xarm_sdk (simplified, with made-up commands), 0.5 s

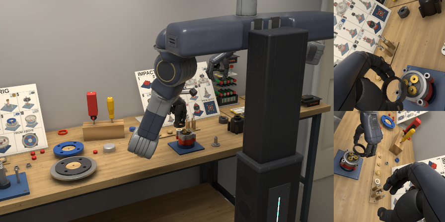R 494 -205 275, -1 0 -100, 31 95 -1, 32, tips 15 24 125, 24 70 125, 6 71 125, -10 40 66, -22 39 60. L 447 17 121, -1 0 -100, -72 69 1, 45, tips 15 -15 125, 24 -75 125, 6 -76 125, -10 -43 56, -22 -42 51. Base. Camera -897 683 743, 85 -38 -36, -42 -91 -2
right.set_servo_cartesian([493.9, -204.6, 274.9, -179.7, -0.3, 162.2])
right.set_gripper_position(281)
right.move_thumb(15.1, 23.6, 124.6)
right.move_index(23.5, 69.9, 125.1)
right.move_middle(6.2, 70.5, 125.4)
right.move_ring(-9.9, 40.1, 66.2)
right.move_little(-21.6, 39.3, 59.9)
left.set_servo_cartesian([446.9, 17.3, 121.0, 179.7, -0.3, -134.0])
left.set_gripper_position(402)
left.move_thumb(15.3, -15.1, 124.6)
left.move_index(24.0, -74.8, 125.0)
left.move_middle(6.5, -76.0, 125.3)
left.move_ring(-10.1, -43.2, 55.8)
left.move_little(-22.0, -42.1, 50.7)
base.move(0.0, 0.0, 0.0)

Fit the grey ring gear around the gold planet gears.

right.set_servo_cartesian([493.8, -204.7, 274.8, -179.7, -0.3, 162.2])
right.move_thumb(15.2, 22.7, 124.2)
right.move_index(24.3, 70.3, 125.2)
right.move_middle(6.1, 70.8, 125.0)
right.move_ring(-10.4, 40.2, 66.6)
right.move_little(-21.4, 39.4, 60.0)
left.set_servo_cartesian([431.1, -6.5, 121.3, 180.1, -0.4, -134.7])
left.set_gripper_position(271)
left.move_thumb(16.2, -26.7, 122.6)
left.move_index(22.9, -69.7, 124.3)
left.move_middle(6.3, -69.8, 123.3)
left.move_ring(-10.4, -42.6, 56.0)
left.move_little(-21.5, -41.7, 51.0)
base.move(0.0, -0.1, 0.0)
